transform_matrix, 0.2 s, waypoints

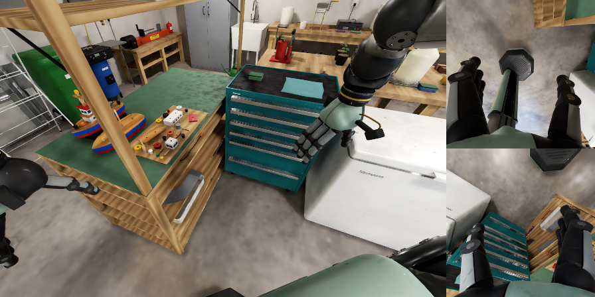R 378 -394 1135, 0 0 -100, 0 100 0, 126, tips 0 -75 145, 23 74 147, 0 74 147, -23 74 147. L 371 250 1138, 0 0 -100, 60 -80 0, 126, tips 0 76 145, 23 -74 147, 0 -74 147, -23 -74 147. Base. Head -17 44. Camera 129 -22 1472, 68 -21 -70, -30 -95 0
right matrix: -1.000 -0.001 0.002 0.378 -0.001 1.000 0.005 -0.394 -0.002 0.005 -1.000 1.135; gripper: 0.126; thumb: 0.000 -0.075 0.145; index: 0.023 0.074 0.147; middle: 0.000 0.074 0.147; ring: -0.023 0.074 0.147
left matrix: 0.799 0.601 0.003 0.371 0.601 -0.799 0.000 0.250 0.002 0.002 -1.000 1.138; gripper: 0.126; thumb: 0.000 0.076 0.145; index: 0.023 -0.074 0.147; middle: 0.000 -0.074 0.147; ring: -0.023 -0.074 0.147
base: 0.000 0.000 0.000
head: -0.301 0.775

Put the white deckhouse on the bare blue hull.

right matrix: -1.000 -0.001 0.000 0.379 -0.001 1.000 0.007 -0.395 0.000 0.007 -1.000 1.134
left matrix: 0.799 0.601 0.002 0.372 0.601 -0.799 0.002 0.248 0.003 0.000 -1.000 1.138
base: -0.006 0.034 -0.050
